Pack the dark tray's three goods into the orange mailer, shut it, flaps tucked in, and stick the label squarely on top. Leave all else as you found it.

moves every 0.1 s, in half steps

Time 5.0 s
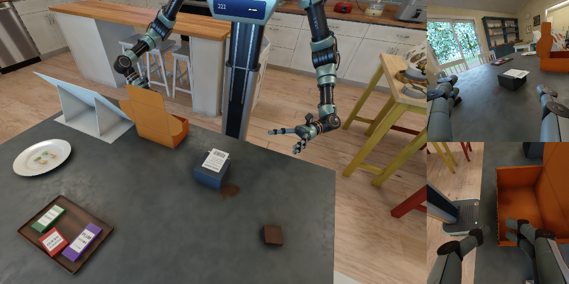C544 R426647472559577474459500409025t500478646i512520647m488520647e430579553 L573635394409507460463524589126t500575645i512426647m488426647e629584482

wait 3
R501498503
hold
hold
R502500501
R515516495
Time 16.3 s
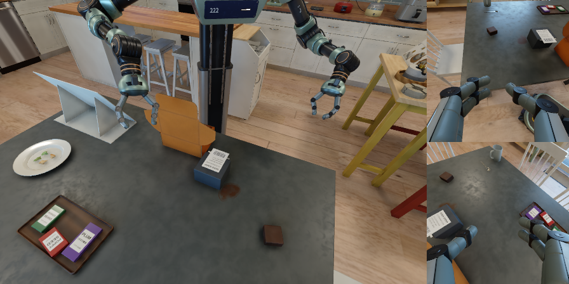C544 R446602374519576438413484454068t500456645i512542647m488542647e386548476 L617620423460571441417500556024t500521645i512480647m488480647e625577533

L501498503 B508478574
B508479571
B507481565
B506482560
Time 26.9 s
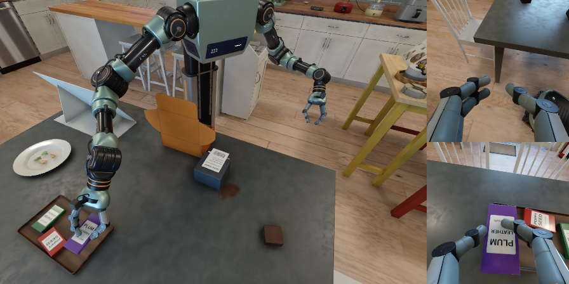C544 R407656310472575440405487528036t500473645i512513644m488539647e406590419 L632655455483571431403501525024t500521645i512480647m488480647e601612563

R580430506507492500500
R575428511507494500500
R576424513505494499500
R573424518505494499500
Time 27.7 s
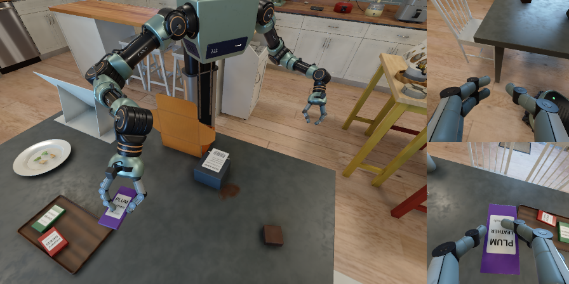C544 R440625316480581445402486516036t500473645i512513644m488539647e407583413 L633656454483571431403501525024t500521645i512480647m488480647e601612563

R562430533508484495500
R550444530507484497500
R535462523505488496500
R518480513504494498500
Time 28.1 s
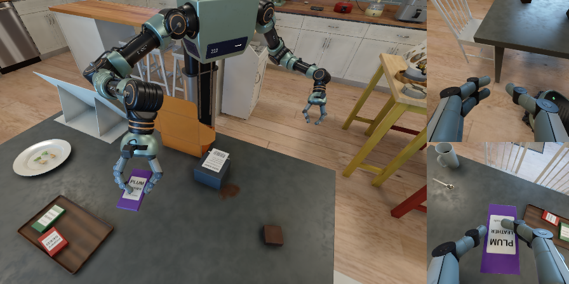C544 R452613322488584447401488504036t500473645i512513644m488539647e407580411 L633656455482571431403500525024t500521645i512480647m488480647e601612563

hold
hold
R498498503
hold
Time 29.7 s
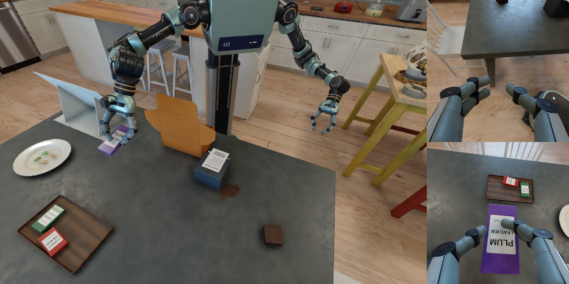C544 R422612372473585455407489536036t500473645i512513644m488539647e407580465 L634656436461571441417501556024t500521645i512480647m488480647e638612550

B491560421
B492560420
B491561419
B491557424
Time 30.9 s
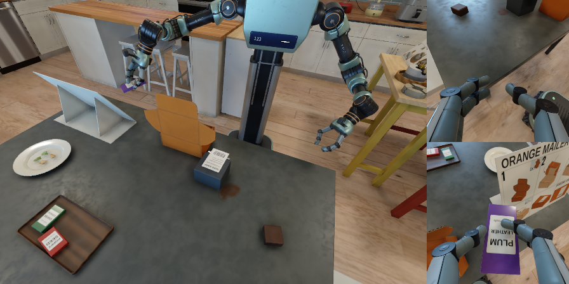C544 R410611459454585474437489577036t500473645i512513644m488539647e445580551 L626656410436571469456500590024t500521645i512480647m488480647e687612504

hold
hold
hold
hold
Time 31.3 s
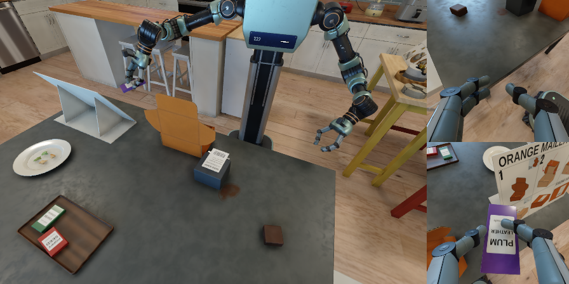C544 R409611460454585474437489577036t500473645i512513644m488539647e446580551 L625656410437571469456501590024t500521645i512480647m488480647e687612504

hold
hold
hold
hold
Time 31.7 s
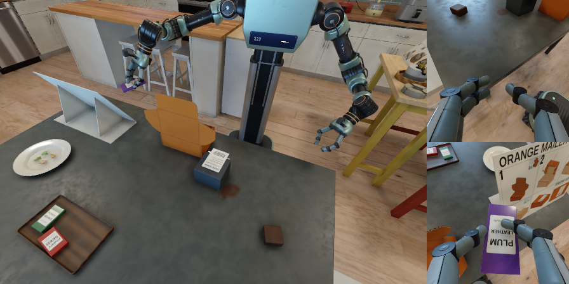C544 R409611460454585474437489577036t500473645i512513644m488539647e446580551 L626656410437571469456500590024t500521645i512480647m488480647e687612504

R522506499501496503500
R546516493501492505500
R569526486502488508500
R584530481501486510500
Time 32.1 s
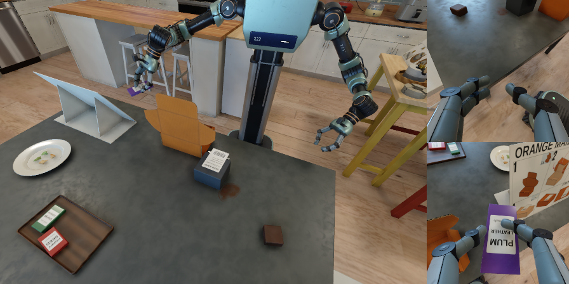C544 R420616457452583472433485572036t500473645i512513644m488539647e449587550 L626656410437571469456501590024t500521645i512480647m488480647e687612504

R594530480497484510500
R597530479495482509500
R592530479494480506500
R592532476495480501500
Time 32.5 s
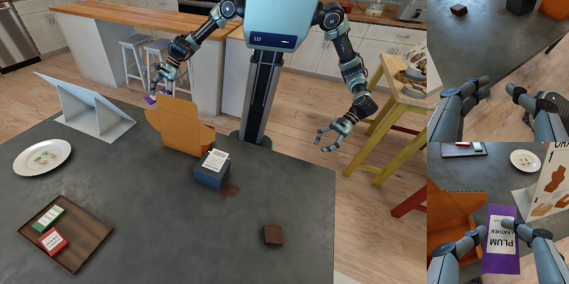C544 R440623452452579462424484563036t500473645i512513644m488539647e461605547 L626656410437571469456500590024t500521645i512480647m488480647e687612504

R587534473496476500500
R585538472498474496500
R581542470500472493500
R581540467501472491500
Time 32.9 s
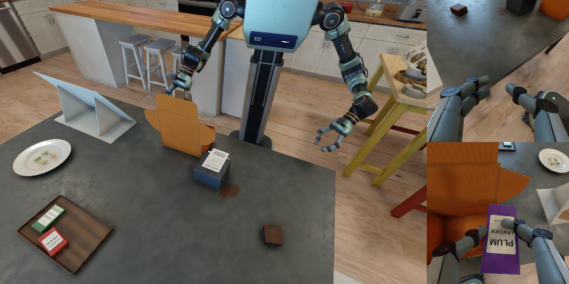C544 R456630446461580454414487549036t500473645i512513644m488539647e478620544 L626656410437571469456500590024t500521645i512480647m488480647e687612504

R579538466503470490500
R576534467503470490500
R563524473502476492500
R546516481503482495500
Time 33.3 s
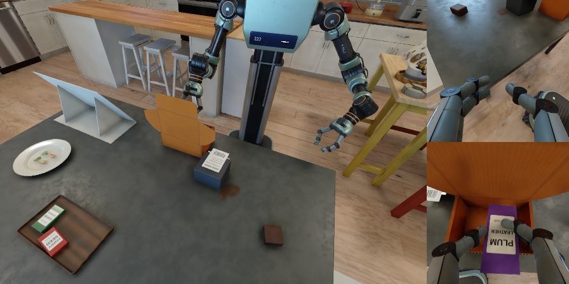C544 R473638438476583450405491531036t500473645i512513644m488539647e494627538 L626656409437571469456500590024t500521645i512480647m488480647e687612504

R524508491502490497500
hold
hold
hold
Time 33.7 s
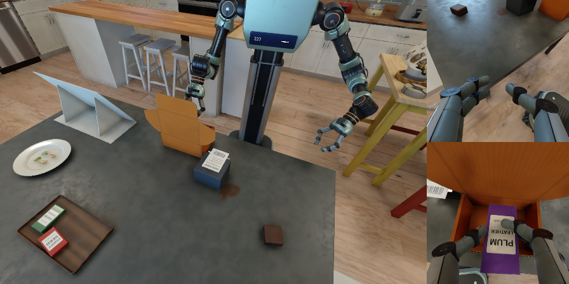C544 R476639437480584450404492526036t500473645i512513644m488539647e497628536 L626656410436571469456500590024t500521645i512480647m488480647e687612504

hold
hold
R498498503
R497498505
hold
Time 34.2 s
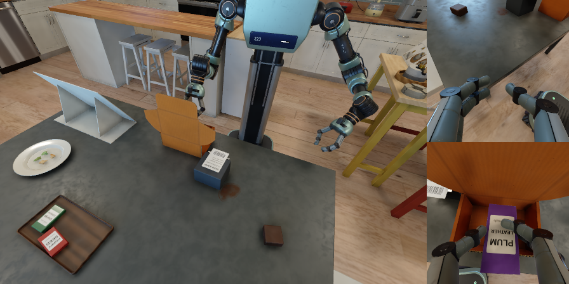C544 R476639437480584450404492526036t500473645i512513644m488539647e496627537 L626656410436571469456500590024t500521645i512480647m488480647e687612504

hold
hold
R495514490
R491530476500502500500
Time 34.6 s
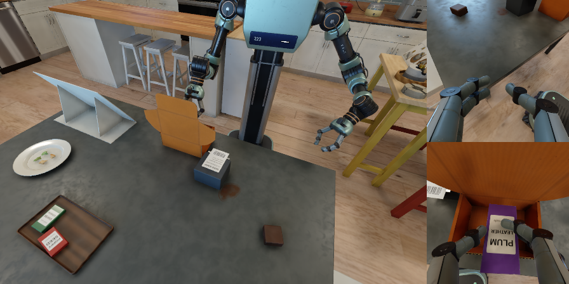C544 R475641436480584450404492526036t500473645i512513644m488539647e496627536 L626656410436571469456500590024t500521645i512480647m488480647e687612504

R490540470
R490546470
R492552479
R496558488
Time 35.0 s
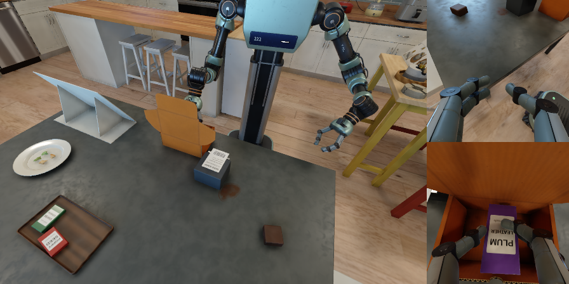C544 R473652430479584450404493527036t500473645i512513644m488539647e500628533 L626656409436571469456500590024t500521645i512480647m488480647e687612504

R498562496
R499562502
R501554503
R499544502
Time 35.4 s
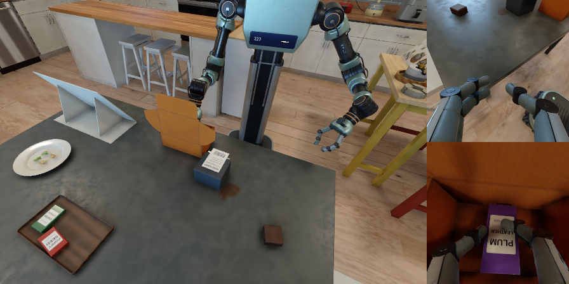C544 R473665429479584450404493527036t500473645i512513644m488539647e503629535 L626656410437571469456500590024t500521645i512480647m488480647e687612504

R499534502
R501526503
R501518503
R499516502t500509498m500485498
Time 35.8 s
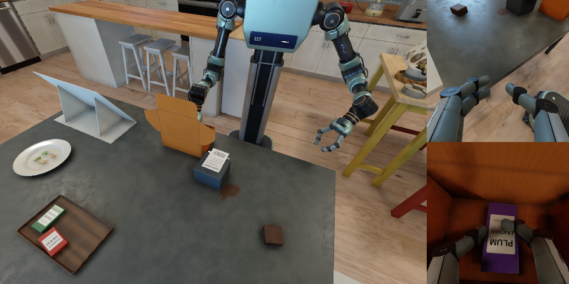C544 R473670429479584450404493527036t500473645i512513644m488539647e504629536 L626656410437571469456500590024t500521645i512480647m488480647e687612504

R499510502t500503500m500495500
Rt500499500i500501500m500501500
Rt500498500i500503500m500502500
Rt500497499i500504500m500504500
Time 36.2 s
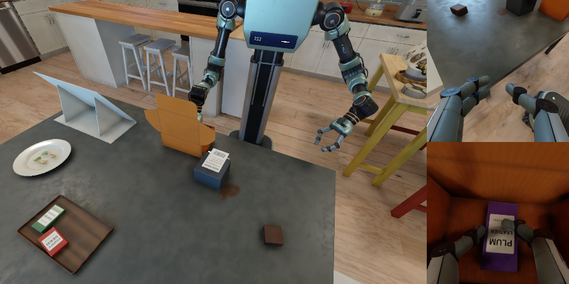C544 R473671429479584450404492527040t500470645i512514644m488539647e504629536 L626656410436571469456500590024t500521645i512480647m488480647e687612504

Rt500497499i500505500m500505500
Rt500487500i500522502m500514500
Rt500487501i500525503m500518500
Ri500522502m500518499
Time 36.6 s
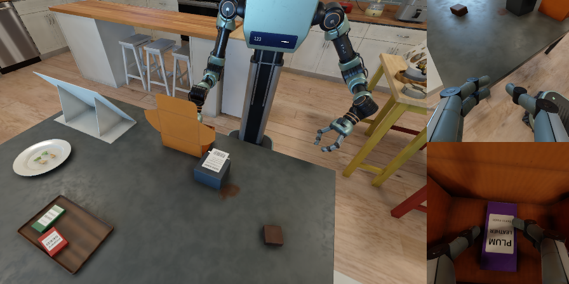C544 R473671429479584450404492527067t500460645i512535646m488554647e504629536 L626656410436571469456500590024t500521645i512480647m488480647e687612504

Rt500493501i500514501m500505500
Rt500494500m500495500
Rt500494500i500502500m500490500
Rt500494500m500490500
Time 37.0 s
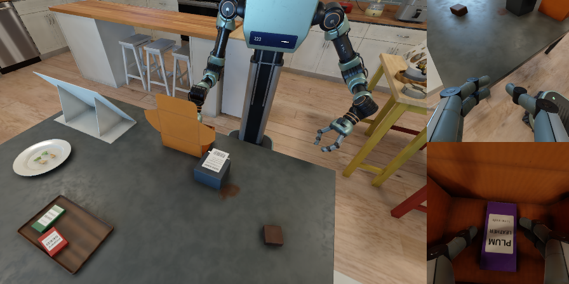C544 R473671429479584450404493527074t500456645i512544647m488551646e504629536 L626656410436571469456500590024t500521645i512480647m488480647e687612504

Rm500492500
Rm500494500
R501496503
R501478505
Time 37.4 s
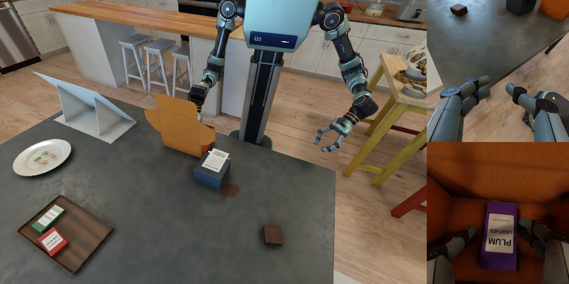C544 R473671430480584450404493527074t500453646i512543647m488544646e504629536 L626656410436571469456500590024t500521645i512480647m488480647e687612504

R502452508t500499500
R504430512t500502500
R505418515500502500500t500504500i500496500m500496500
R502410513t500505500i500495500m500495500
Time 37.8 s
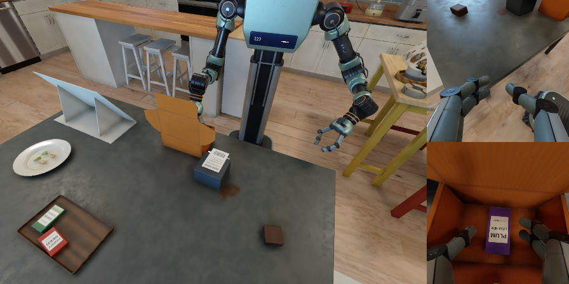C544 R474656432479584450404492528070t500455646i512542647m488542646e502629537 L626656410436571469456500590024t500521645i512480647m488480647e687612504

R493414512504504500500t500505500m500495500
R467420515510510499500t500505500
R441426520515514498500t500502500
R425434527514514499500t500506499i500494499m500494499
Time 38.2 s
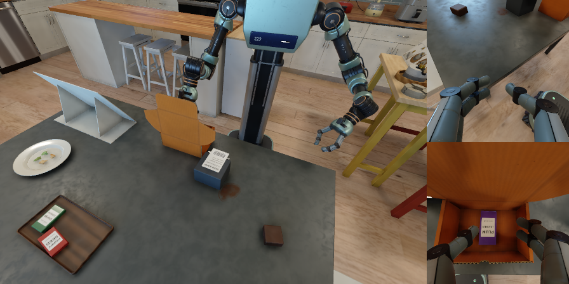C544 R467641435476587457406491533062t500459646i512539647m488539646e492625531 L626656409436571469456500590024t500521645i512480647m488480647e687612504

R419444533510512503500t500503500i500498500m500498500
R416450538509510505500t500501500i500501500m500501500
R416456538506508506500i500502500
R408460536
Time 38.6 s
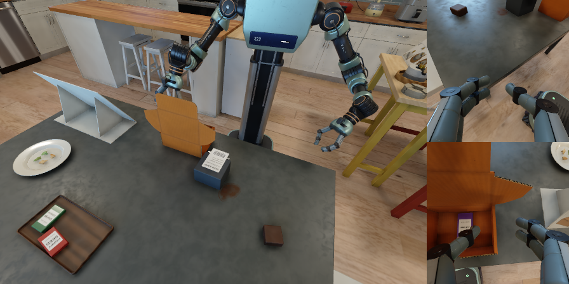C544 R447629443470588464410485540059t500461645i512538646m488538646e472614534 L626656410436571469456500590024t500521645i512480647m488480647e687612504

R407468530503502502500
R403472525501502498500
R400474522499504495500
R401478517498506492500
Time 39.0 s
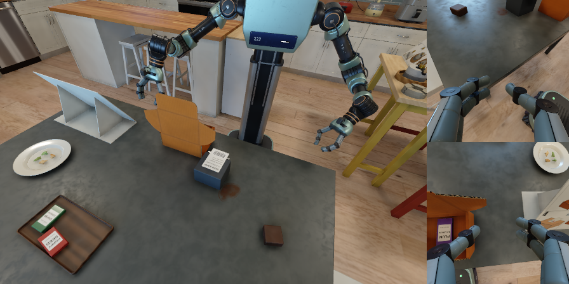C544 R426624448471590466410487542059t500461645i512538646m488538646e456598542 L626656410437571469456500590024t500521645i512480647m488480647e687612504

R405480515496506488500
R426484511495506490500
R446488507495506492500
R474492505
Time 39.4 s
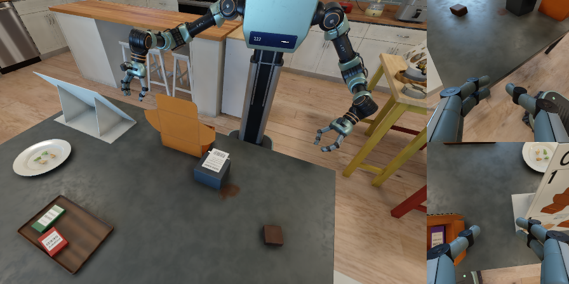C544 R411621449477590464411495546059t500461645i512538646m488538646e450589543 L626656410437571469456501590024t500521645i512480647m488480647e687612504

hold
hold
R502498501
hold
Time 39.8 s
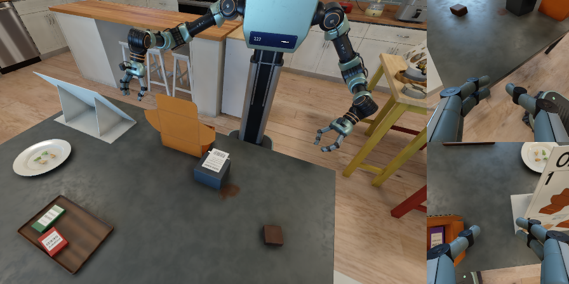C544 R411621450476590464411495546059t500461645i512538646m488538646e450589543 L626656410437571469456500590024t500521645i512480647m488480647e687612504

hold
B504497503
B512491508
B522485514
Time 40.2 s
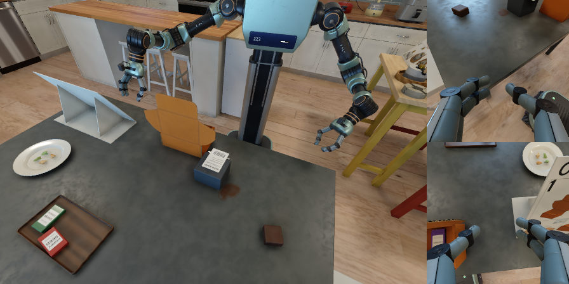C544 R410620445476590464411495545059t500461645i512538646m488538646e448589540 L626655408437570467455501589024t500521645i512480647m488480647e686612503

B530480519
B538475524
B545471529
B551467533
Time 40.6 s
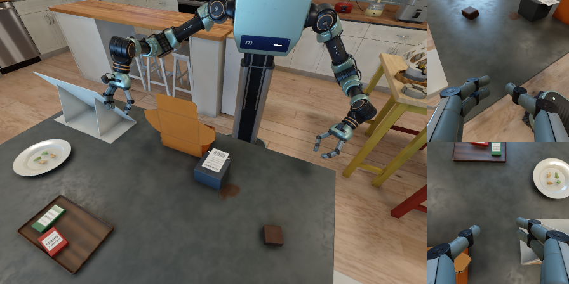C544 R404621422479590462408495539059t500461645i512538646m488538646e435589517 L621655399439570463449501586024t500521645i512480647m488480647e675612497

B553465534
B556464536
B558463537
B558463537
